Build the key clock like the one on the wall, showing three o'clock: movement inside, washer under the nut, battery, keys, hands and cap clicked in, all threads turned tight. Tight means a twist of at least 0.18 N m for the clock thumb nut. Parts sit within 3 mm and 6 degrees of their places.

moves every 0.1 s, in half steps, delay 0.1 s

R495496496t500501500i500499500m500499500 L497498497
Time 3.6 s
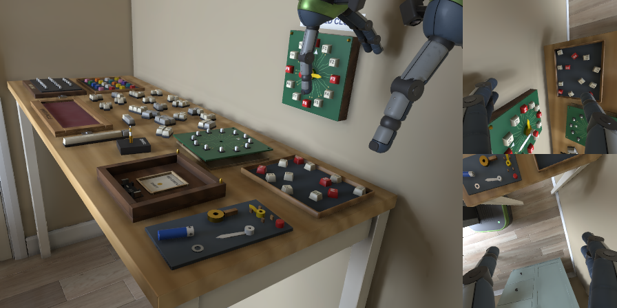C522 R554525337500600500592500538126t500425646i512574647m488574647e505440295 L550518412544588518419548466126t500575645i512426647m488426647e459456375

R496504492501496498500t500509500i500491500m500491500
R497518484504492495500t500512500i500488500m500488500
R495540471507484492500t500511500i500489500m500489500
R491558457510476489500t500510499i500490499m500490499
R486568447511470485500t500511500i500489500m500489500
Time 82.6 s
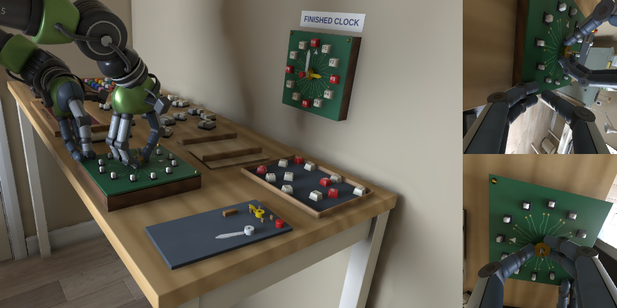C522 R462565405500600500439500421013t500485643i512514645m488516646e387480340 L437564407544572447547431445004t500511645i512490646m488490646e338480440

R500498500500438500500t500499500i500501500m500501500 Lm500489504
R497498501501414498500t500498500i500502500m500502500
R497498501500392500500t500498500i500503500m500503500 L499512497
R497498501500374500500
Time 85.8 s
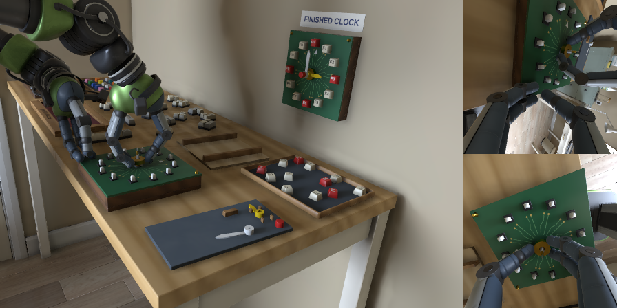C522 R462564405500600500408500462019t500483643i512519645m488520646e387480341 L437564407544572447547431445004t500511645i512490646m488490647e338480440

Rt500499501i500499500
R500500500500510500500t500512496i500489496m500487496
R501500498500526500500t500524488i500478491m500477491
R499500497499558502500t500530482i500474488m500473488 Lm500491502
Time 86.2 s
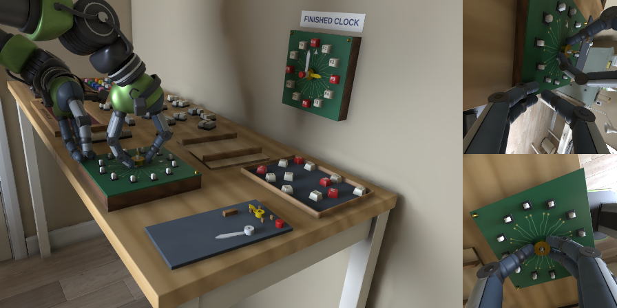C522 R462564405500600500406500465016t500484643i512517645m488518645e387480341 L437564407544572447547431445004t500511645i512490647m488490647e338480440

R499500497499590502500
R499500497500618500500i500475489m500475489
R499498497499634497500t500528484
R499498497499642497500
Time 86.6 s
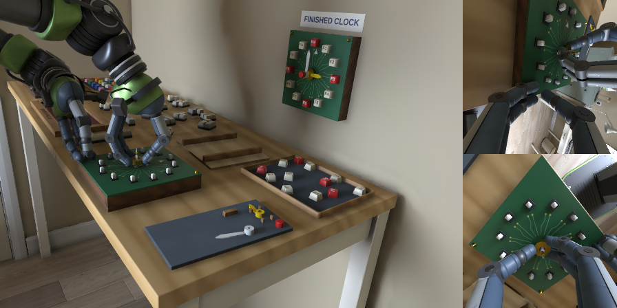C522 R462565404499600501401499517013t500486642i512516645m488516645e391480345 L437564407544572447547431445004t500511645i512490647m488490647e338480440

R499498497498646499500
R499498497500648500500 Li500493501
R498498499499648502500
R496500499497646501500
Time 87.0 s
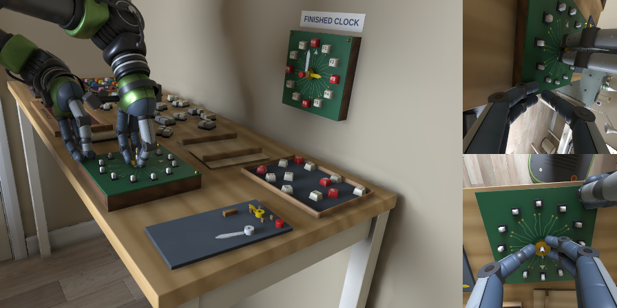C522 R462564404501600501448499586013t500486642i512516645m488516645e399477356 L437564407544572447547431445004t500511645i512490647m488490647e338480440

R496498499497646501500
R497498501499646502500
R497498501499648502500
R497500501501648503500
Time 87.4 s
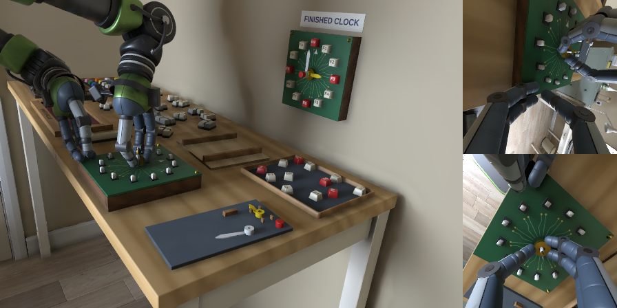C522 R461564404501600500531499595013t500486642i512516645m488516645e410472365 L437564407544572447547431445004t500511645i512490646m488490647e338480440

R497500501501648503500 L499512497i500493502
R499500502501646503500 Li500493503
R499498504501646503500
R499498504501648503500
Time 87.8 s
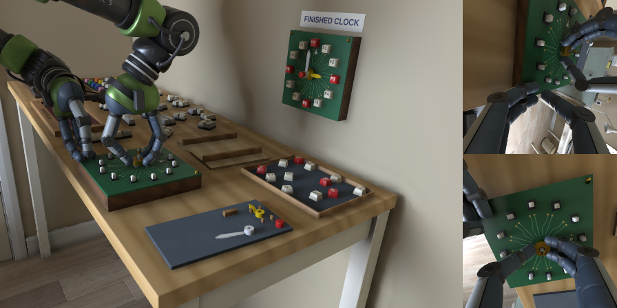C522 R461565404502600499593499538013t500486642i512516645m488516645e416471364 L437564407544572447547431445003t500511645i512491646m488491646e338480440

R501498504504648501500 Lm500490503
R501498503504648501500 L499510497
R501498503504648501500
R501498503504648501500
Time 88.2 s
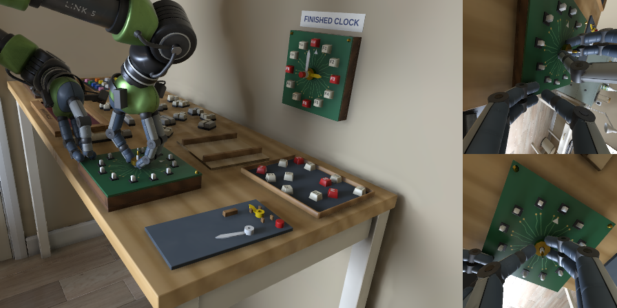C522 R461565405501600499593499464013t500486642i512516645m488516645e411475355 L437564407544572447547431445003t500511645i512491647m488491646e338480440

R503498503504648499500
R502498501503648499500 Lm500489503
R503498499503648499500
R503498499503640499500
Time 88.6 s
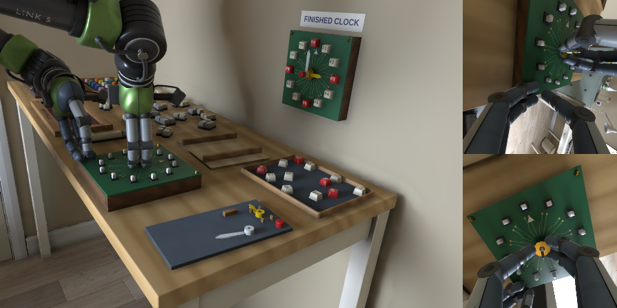C522 R461565405500600498522498402013t500486642i512516645m488516645e398479347 L437564407544572447547431445003t500511645i512490647m488491647e338480440

R503498499503626497500
R503500499503612497500
R502498501503584497500 Li500492502
R500498500503548497500
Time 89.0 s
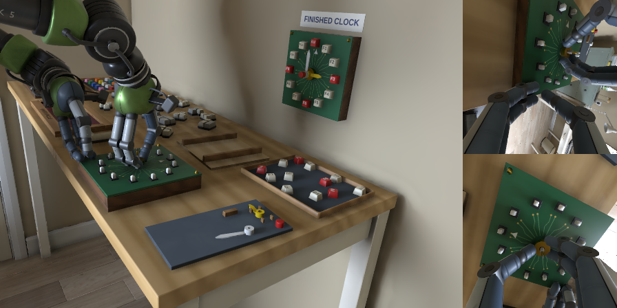C522 R462565405499600499451498413013t500486642i512516645m488516645e389480342 L437564407544572447547431445003t500511645i512490647m488491647e338480440

R500498500
hold
Ri500475488
hold
hold
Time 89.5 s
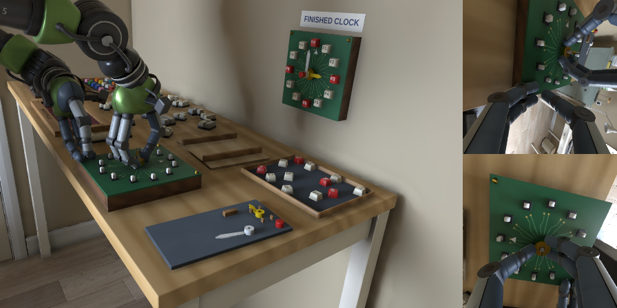C522 R462565405500600499439499420013t500486642i512516645m488516645e388480341 L437564407544572447547431445004t500511645i512490647m488490647e338480440

hold
R502496501
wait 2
R500496500500488500500t500521490i500481492m500482493 Li500492503
R500496500500470500500t500506497i500494498m500495498
R498498499500440500500t500499500i500501500m500501500 Lm500489503
R497498501502412501500t500498500i500502500m500502500
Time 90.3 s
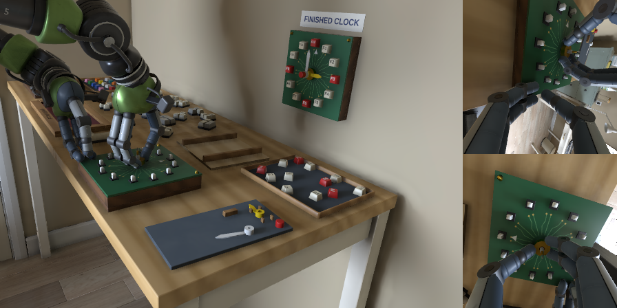C522 R462564405500600499448499415015t500484642i512516646m488517646e388480341 L437564407544572447547431445004t500511645i512490647m488490647e338480440

R498498499502390501500
R497498501502372501500
R500500500502362501500
R498500499502356501500t500502499 Li500492502
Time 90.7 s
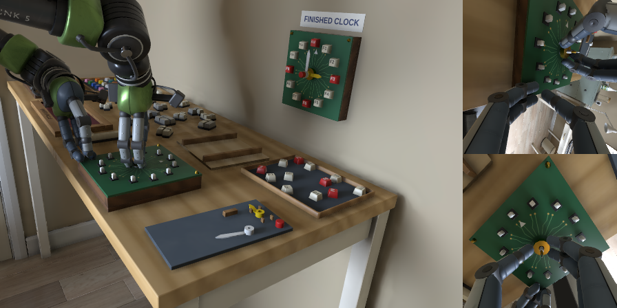C522 R461564405500600499510499400020t500482643i512519646m488519646e393480344 L437564407544572447546431445004t500511645i512490647m488490647e338480440

R498500499502354501500i500498499
R499500497500352500500
R499500497499352502500i500499500
R499500496497354501500m500498499
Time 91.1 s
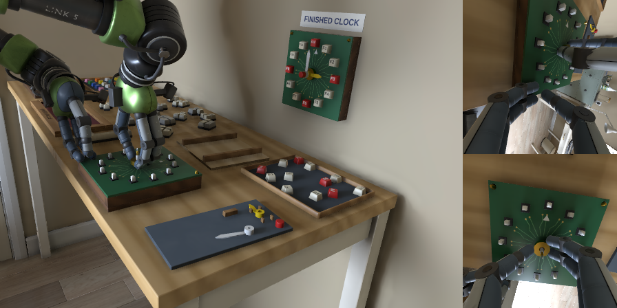C522 R461564405501600500582499443019t500483642i512518645m488519646e406477351 L437564407544572447547431445004t500511645i512490647m488490647e338480440

R499498496497354501500
R499498496497354501500
R499498496497354501500m500498499
R501500496498354499500t500502499
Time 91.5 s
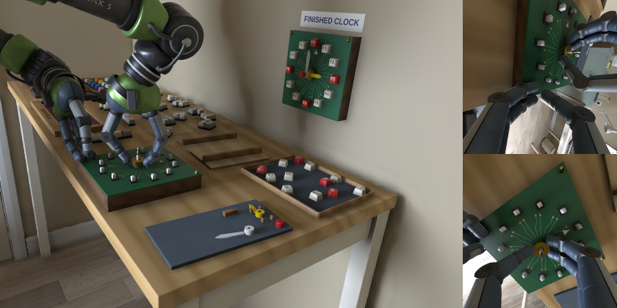C522 R461564404500600500597499526019t500482642i512518645m488519645e415472361 L437564407544572447547431445004t500511645i512490647m488490647e338480440

R501500496498354499500t500503499
R503500499500354500500m500498500
R503498499498354499500t500503499
R503498499500354500500t500503499
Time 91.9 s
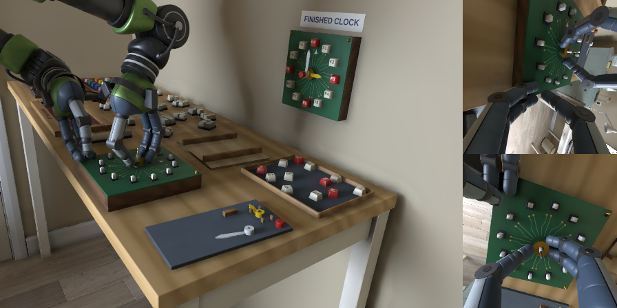C522 R461564404500600501543499590018t500482642i512518646m488518645e414471366 L437564407544572447547431445004t500511645i512490647m488490647e338480440

R503500499498354499500m500499500
R502500501500352500500t500504499
R502500501501352498500
R502500501501354498500
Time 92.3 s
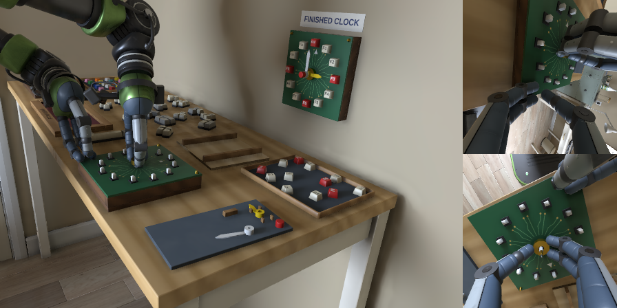C522 R462564404499600500459499591018t500483642i512518646m488518645e404475361 L437564407544572447547431445004t500511645i512490647m488490647e338480440

R502500501501354498500
R501500503501354498500
R499500502501358498500i500499499m500499500
R499500502501370498500
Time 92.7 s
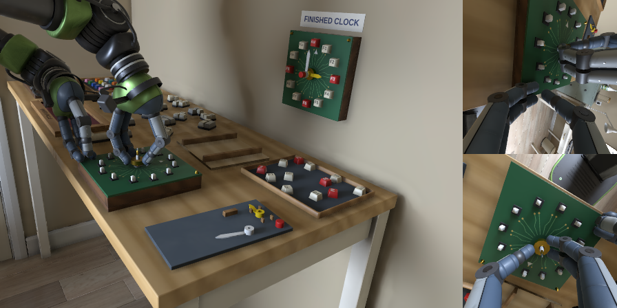C522 R462564404499600500404499528018t500483642i512519646m488518645e394479350 L437564407544572447547431445004t500511645i512490647m488490647e338480440

R499500502501382498500
R502500501501416496500
R502500501503454497500m500499500
hold
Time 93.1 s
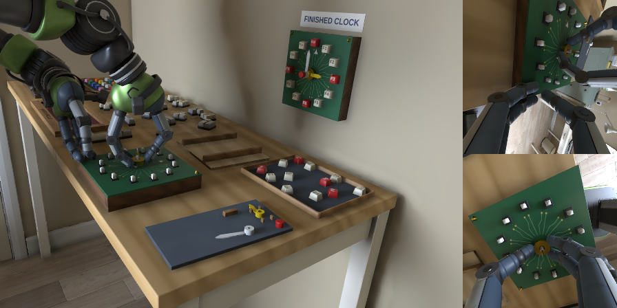C522 R462564405500600500406500465018t500484642i512519645m488518646e388480342 L437564407544572447547431445004t500511645i512490647m488490647e338480440

Rm500499499
Ri500497500
Rt500502500
Ri500497499
hold
R499502497i500497499
Ri500496499m500498499
Rt500501499
Rm500498500
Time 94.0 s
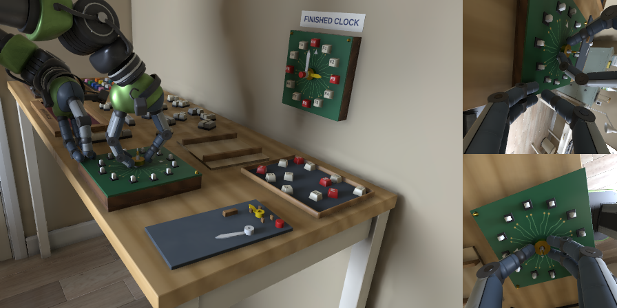C522 R462564405501600501408501462018t500484643i512519645m488519645e387480341 L437564407544572447547431445004t500511645i512490647m488490647e338480440

hold
Rm500498500
R501502498499504502500t500504500i500494499m500495499
R501502498497516501500t500517493i500484494m500485494
R501502498497540501500t500528485i500475489m500476489
R501502498497574501500t500529484m500476489
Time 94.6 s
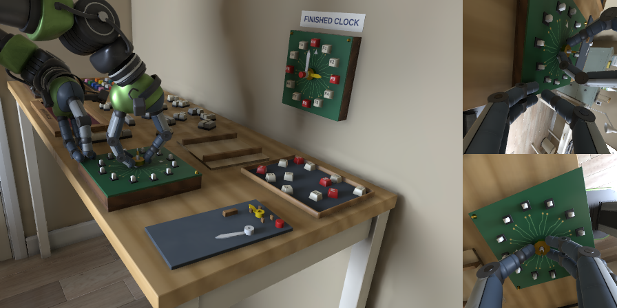C522 R462564405500600500406500465015t500484642i512517645m488517645e388480341 L437564407544572447546431445004t500511645i512490647m488490647e338480440

R499502496500604500500t500528484i500475488m500475489
R499502496500626500500
R499502496499638497500
R499502497498646499500i500475488
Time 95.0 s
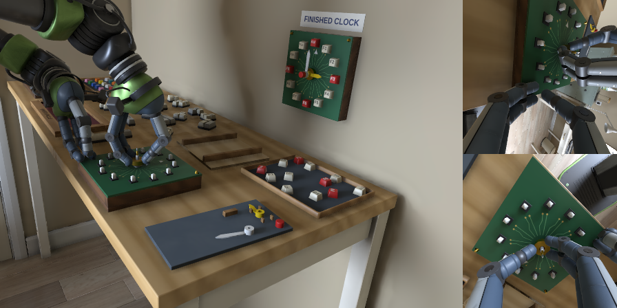C522 R462564404499600500403499526012t500486641i512516645m488515645e391480346 L437564407544572447547431445004t500511645i512490647m488490647e338480440

R499502497498648499500
R497502497497648501500
R496502499497646501500 Lm500489504
R496502499499646502500
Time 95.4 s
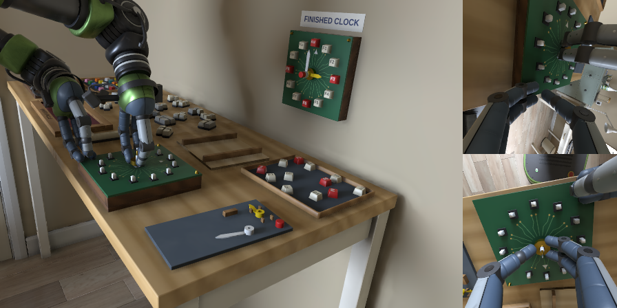C522 R462564404500600500458500591012t500486641i512516645m488515645e401476358 L437564407544572447546431445004t500511645i512490647m488490647e338480440

R498502499499646502500 Lm500489503
R497502501499648502500
R497502501499648502500
R497502501499648502500
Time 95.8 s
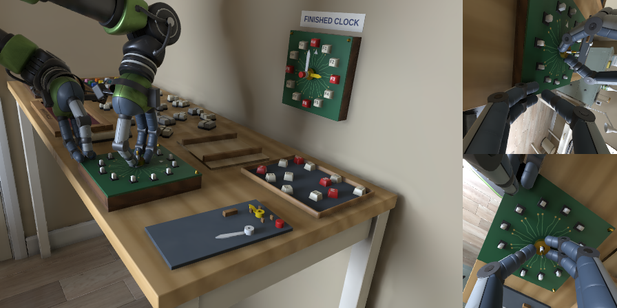C522 R461564404501600500541500591012t500486641i512516645m488515645e412472365 L437564407544572447546431445004t500511645i512490647m488490647e338480440

R499502502502648501500
R499502502502648501500
R501502503502648501500
R501502503502648501500
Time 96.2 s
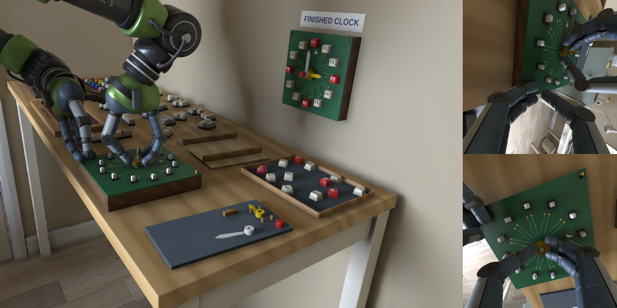C522 R461564404501600499596500528012t500486641i512516645m488515645e416471363 L437564407544572447546431445004t500511645i512490647m488490647e338480440

R501502503502648501500
R503502503503648499500 Lm500489502
R503502503503648499500 Li500493502
R504502501503648499500
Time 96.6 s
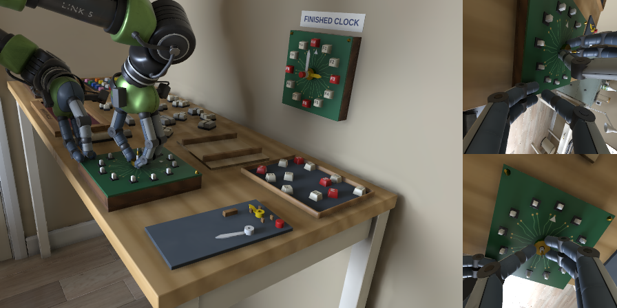C522 R461564405500600498583499445012t500486641i512516645m488515645e410475354 L437564407544572447546431445004t500511645i512490647m488490647e338480440

R504502501503648499500 L499512497
R504502499503648497500
R504502499501646496500
R503502499501632496500
